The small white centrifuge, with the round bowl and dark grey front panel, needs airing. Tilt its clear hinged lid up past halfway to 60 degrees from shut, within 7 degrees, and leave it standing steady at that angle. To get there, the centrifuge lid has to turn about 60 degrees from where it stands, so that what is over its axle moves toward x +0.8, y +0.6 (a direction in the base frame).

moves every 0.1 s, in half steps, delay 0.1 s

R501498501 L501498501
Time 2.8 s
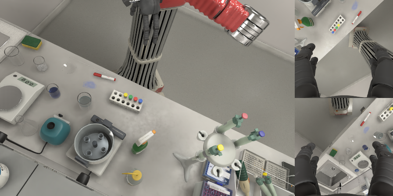C562 R449655453500600500536500407126t518426647i518574647m482574647r482426647e444608534 L524644394500600500464500593126t518574647i518426647m482426647r482574647e600605370

hold
hold
hold
hold
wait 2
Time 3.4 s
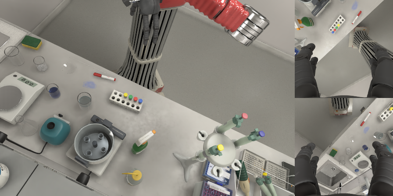C562 R448656453500600500536500407126t518426647i518574647m482574647r482426647e444608534 L524644394500600500464500593126t518574647i518426647m482426647r482574647e600605370

hold
hold
L501500499
L499514490499498501500t500496500i500504500m500504500r500496500e504510499
L495530480496494504500t500493500i500508500m500508500r500492500e510510502
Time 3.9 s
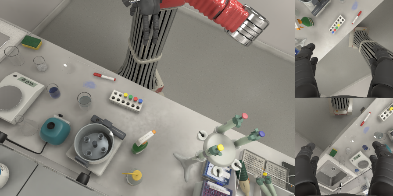C562 R448655453500600500536500407126t518426647i518574647m482574647r482426647e444608534 L524644394500600500464500593126t518574647i518426647m482426647r482574647e600605370

L492548470493492504500t500490500i500510500m500510500r500490500e518494508
L491562463491490505500t500489500i500510500m500510500r500490500e519492510
L490574456490486506500t500491500i500510500m500510500r500490500e517500507
L486580451488486508500t500493500i500511500m500511500r500489500e512496505
L486584448488486508500t500495500i500511500m500511500r500489500e504500502
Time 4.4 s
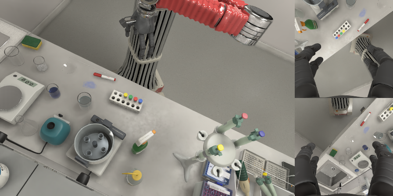C562 R449655453500600500536500407126t518426647i518574647m482574647r482426647e444608534 L521661384496600493455505589102t518559647i518441647m482441647r482559647e604606371

L484582450490484509500t500495500i500511500m500511500r500489500e499504499
L484584450488484511500t500494500i500511498m500511498r500489498
L484584450487484512500t500493500i500511494m500511494r500489494
L483586448487482512500t500492499i500511489m500511489r500489489
L483582451487482512500t500491498i500505494m500505494r500495494
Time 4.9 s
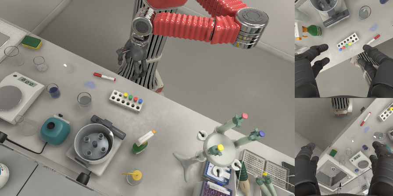C562 R448655453500600500536500407126t518426647i518574647m482574647r482426647e444608534 L516685369489598481441509581075t518550647i518459643m482459643r482541643e602608370

L482584449486482515500t500491494i500503494m500503494r500497494
L482582449486482515500t500491491i500501498m500501498r500499498
L483582451488480516500t500495494
L483584451486478518500t500496497i500502499m500502499r500498499
L479586449485478519500t500496501i500509498m500509498r500491498
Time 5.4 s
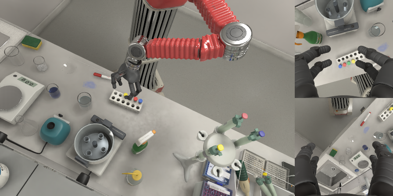C562 R448655453500600500536500407126t518426647i518574647m482574647r482426647e444608534 L511709355481593467427509568057t518537638i518464636m482464636r482536636e598620366

L477582451486478520500t500499498i500500499m500500499r500500499
L481570458486480520500t500500497i500498500m500498500r500502500
L485558465488482519500
L489544472491484516500
L492528483494490511500
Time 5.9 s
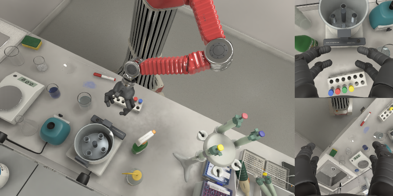C562 R448655453500600500536500407126t518426647i518574647m482574647r482426647e444608534 L505729342473584453415502552055t518535636i518465635m482465635r482535635e593638366

L496512493495494507500
L499502499
hold
hold
hold
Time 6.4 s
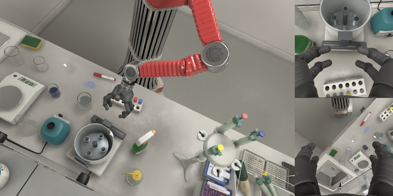C562 R448655453500600500536500407126t518426647i518574647m482574647r482426647e444608534 L504732341472582450413500549055t518536636i518464635m482464635r482536635e592643366

hold
L503496500
L503494500
hold
hold
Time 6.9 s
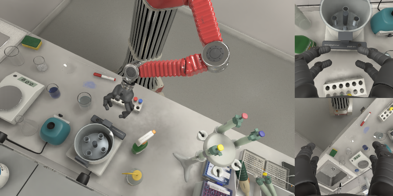C562 R448655453500600500536500407126t518426647i518574647m482574647r482426647e444608534 L504731341472582450413500549055t518536636i518464635m482464635r482536635e592642366

hold
L492510488
L482524476
L478536469501502499500
L478542466
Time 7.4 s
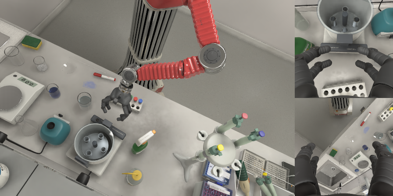C562 R449655453500600500536500407126t518426647i518574647m482574647r482426647e444608534 L502735337472582450413500549055t518536636i518464635m482464635r482536635e591646366

L482542471
L487536477t500498498i500502498m500502498r500498498
L491526484t500498499i500503499m500503499r500497499
L496516490t500494498i500509498m500509498r500491498
L499508496t500499499i500501500m500501500r500499500
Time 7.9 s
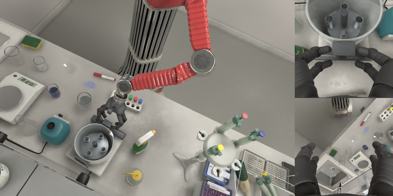C562 R448655453500600500536500407126t518426647i518574647m482574647r482426647e444608534 L497745330472582450413500550052t518534634i518466634m482466634r482534634e586657368

Lt500497500i500505499m500505499r500495499
Lt500495499i500508497m500508497r500492497
Lt500500497i500499497m500499497r500501497
Lt500498497i500500498m500500498r500500498
Lt500496498i500501499m500501499r500499499
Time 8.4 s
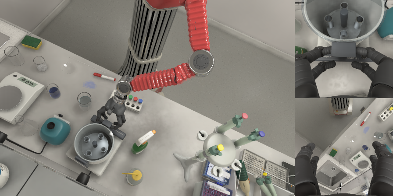C562 R448655453500600500536500407126t518426647i518574647m482574647r482426647e444608534 L497746330472582450413500550041t518529632i518473631m482473631r482527631e585658369

Lt500493499i500506499m500506499r500494499
hold
Lt500496500i500505500m500505500r500495500
Li500501500m500503500r500497500
hold
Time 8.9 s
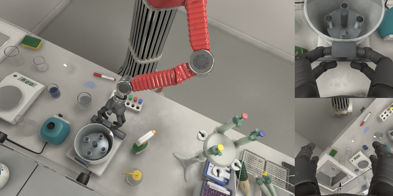C562 R448655453500600500536500407126t518426647i518574647m482574647r482426647e444608534 L497746330472582450413500549030t518523631i518477631m482478631r482522631e585658369

Lt500500499i500506498m500505498r500495498
Lt500495496i500515493m500513494r500487494
L501494501t500491494i500520489m500518490r500482490
L501476504t500493496i500515492m500511494r500489494
L501456507t500493497i500512495m500504499r500496499
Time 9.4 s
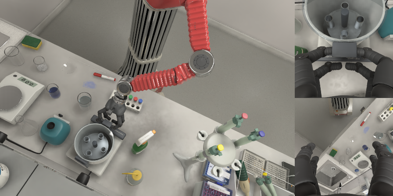C562 R448656453500600500536500407126t518426647i518574647m482574647r482426647e444608534 L498746330472582451413500549027t518522630i518479630m482492624r482508624e585658369

L501450507t500497499i500503499m500495503r500505503
L498452504t500500499i500499500m500493504r500507504
R504496504 L504482504t500507502i500491503m500489504r500511504
Li500493501
hold
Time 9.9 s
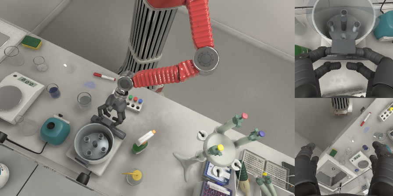C562 R449655453500600500536500407126t518426647i518574647m482574647r482426647e444608534 L498738331472582450413500550028t518523630i518479631m482485628r482515628e587653367

Lt500501500m500495501r500505501
Lt500499500m500496501r500504501
Lm500496501r500504501
hold
L501498501m500499501
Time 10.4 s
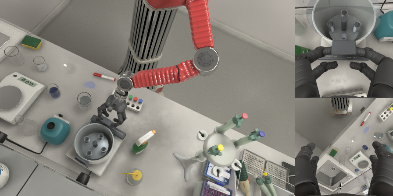C562 R449655453500600500536500407126t518426647i518574647m482574647r482426647e444608534 L498739331472582450413500550031t518524630i518477630m482478629r482522629e587653367

hold
hold
hold
hold
L499478496
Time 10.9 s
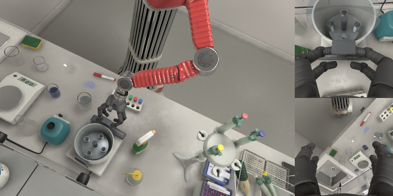C562 R449655453500600500536500407126t518426647i518574647m482574647r482426647e444608534 L498739331472582450413500550031t518524630i518477630m482478630r482522629e587653367

L498454491
L494432487499500501500
L491420484
L487414474
L483414466t500499500i500500501
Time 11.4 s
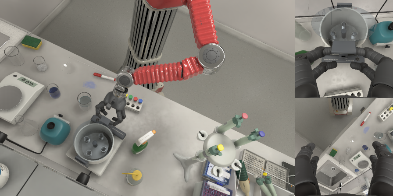C562 R448655453500600500536500407126t518426647i518574647m482574647r482426647e444608534 L496724327471582450413500550031t518524630i518476630m482478630r482522629e588646366

L477418459
L473420452
L476436455i500501500
L480450459
L483464466i500501499
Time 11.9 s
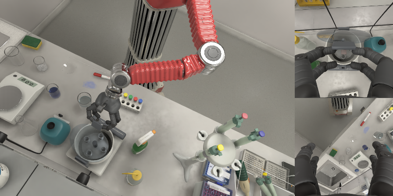C562 R448655453500600500536500407126t518426647i518574647m482574647r482426647e444608534 L489704316472582450413500550031t518523630i518476631m482478630r482522629e585643365

L488476478
L494488490
hold
hold
hold
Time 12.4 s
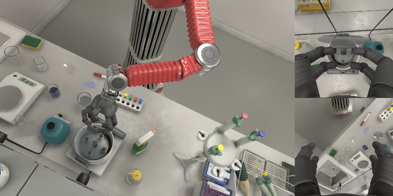C562 R448655453500600500536500407126t518426647i518574647m482574647r482426647e444608534 L487700311472582450413500549030t518523630i518477631m482478630r482522629e582645364

L509494513t500504500i500497500m500497500r500503501
L517490528t500507500i500492499m500493500r500507501
L527480543t500510502i500489502m500489502r500511503
L532468554t500511507i500488507m500488507r500512507
L535454560t500511511i500492510m500491510r500510510
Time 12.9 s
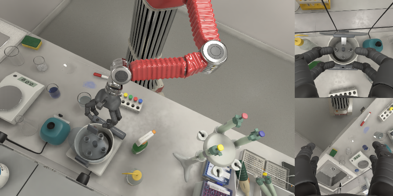C562 R448655453500600500536500407126t518426647i518574647m482574647r482426647e444608534 L491698318471582450413500549046t518531632i518469631m482470631r482530631e586641364

L535446560t500507508i500493509m500491509r500508509
L531446553m500495506
L526450544t500501501
L519460534t500501501i500499501
L513468523
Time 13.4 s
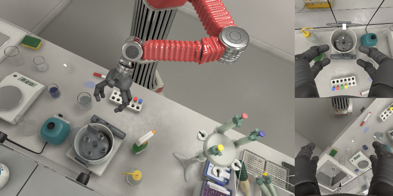C562 R449655453500600500536500407126t518426647i518574647m482574647r482426647e444608534 L499685332471582450413500549064t518540641i518460642m482459642r482540642e596624366

L508482512
hold
hold
L500498500
hold
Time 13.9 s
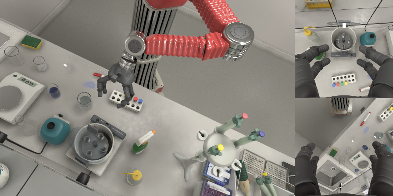C562 R448655453500600500536500407126t518426647i518574647m482574647r482426647e444608534 L500682334472582450413500549066t518541642i518459642m482459642r482540642e598620366

hold
hold
hold
hold
hold
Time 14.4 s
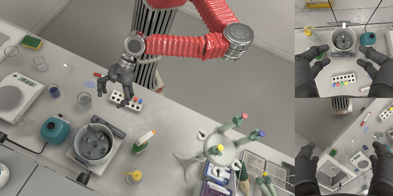C562 R448655453500600500536500407126t518426647i518574647m482574647r482426647e444608534 L500682334472582450413500549066t518541642i518459642m482459642r482540642e598621366

hold
hold
hold
hold
hold
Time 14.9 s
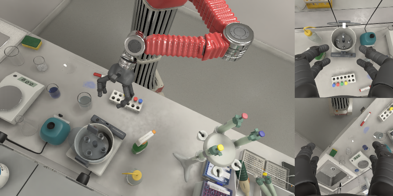C562 R448655453500600500536500407126t518426647i518574647m482574647r482426647e444608534 L500682334472582450413500549066t518541642i518459642m482459642r482540642e598621366

hold
hold
hold
hold
hold
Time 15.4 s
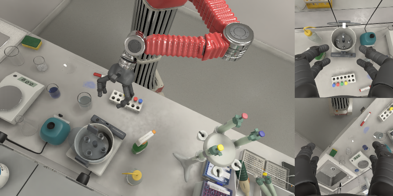C562 R448655453500600500536500407126t518426647i518574647m482574647r482426647e444608534 L500682334472582450413500549066t518541642i518459642m482459642r482540642e598621366

done
